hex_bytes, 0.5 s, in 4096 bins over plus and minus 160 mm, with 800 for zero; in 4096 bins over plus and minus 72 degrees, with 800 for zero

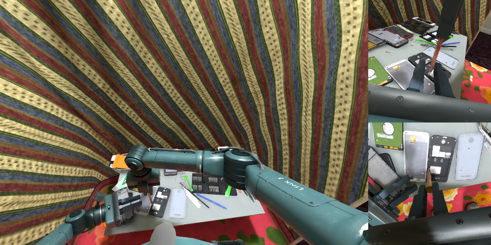R -143 567 286, 1 100 -2, 99 -1 12, 12. L -192 623 276, 87 21 44, 45 0 -89, 17. Base. Camera 955, 0 61 79, 100 0 0

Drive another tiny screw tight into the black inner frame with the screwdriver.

8017FD7DA800800800FFF800800800800800800D82800800800
